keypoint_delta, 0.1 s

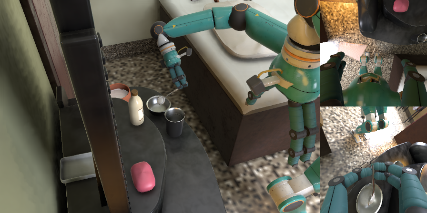R 89 691 811, 40 69 -60, -25 -54 -80, 1, tips 0 -11 130, 12 7 131, -12 7 130. L 204 379 338, 0 100 0, -31 0 95, 126, tips 0 75 145, 12 -74 147, -12 -74 147. Camera 1370, -1 70 72, 100 1 0

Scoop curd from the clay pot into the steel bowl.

R481493482519498517520507522t500505497i500495498m500496498 L500500500
